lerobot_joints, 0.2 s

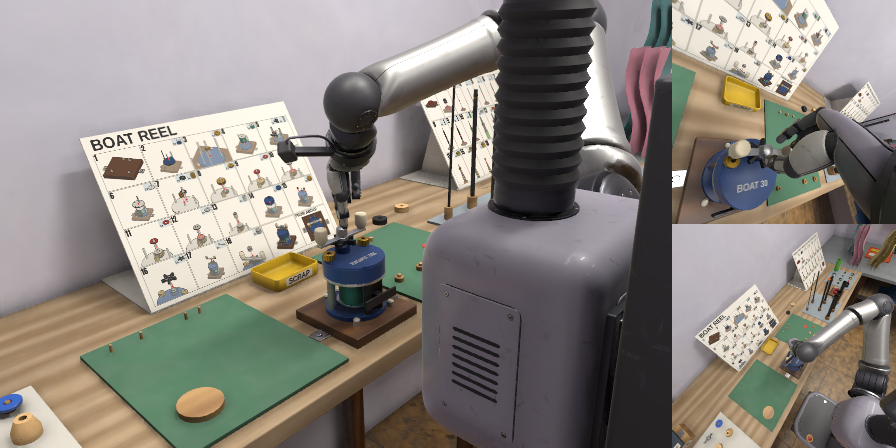R joints 152 42 52 130 -85 -86 111, 408 -129 150, -1 0 -100, 78 -62 0, 12, tips 12 22 105, 13 56 106, 5 37 63, -8 33 56. Torso joints 597. Base. Camera -158 409 429, 69 -64 -35, -69 -72 -5
{"j1.pos": 152.4, "j2.pos": 42.2, "j3.pos": 51.6, "j4.pos": 129.9, "j5.pos": -85.5, "j6.pos": -85.5, "j7.pos": 111.2, "grip.pos": 15, "thumb_x.pos": 12.3, "thumb_y.pos": 22.1, "thumb_z.pos": 104.9, "index_x.pos": 13.0, "index_y.pos": 56.1, "index_z.pos": 105.7, "middle_x.pos": 5.3, "middle_y.pos": 36.7, "middle_z.pos": 62.6, "ring_x.pos": -8.2, "ring_y.pos": 33.5, "ring_z.pos": 55.8, "t1.pos": 596.9, "forward.pos": 0.0, "left.pos": 0.0, "turn_left.pos": 0.0}

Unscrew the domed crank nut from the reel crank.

{"j1.pos": 151.5, "j2.pos": 41.8, "j3.pos": 50.7, "j4.pos": 130.6, "j5.pos": -86.2, "j6.pos": -84.8, "j7.pos": 113.1, "grip.pos": 15, "thumb_x.pos": 12.3, "thumb_y.pos": 21.9, "thumb_z.pos": 105.0, "index_x.pos": 12.9, "index_y.pos": 56.4, "index_z.pos": 105.7, "middle_x.pos": 5.3, "middle_y.pos": 36.2, "middle_z.pos": 61.9, "ring_x.pos": -8.1, "ring_y.pos": 33.4, "ring_z.pos": 55.4, "t1.pos": 596.9, "forward.pos": 0.0, "left.pos": -0.1, "turn_left.pos": 0.0}
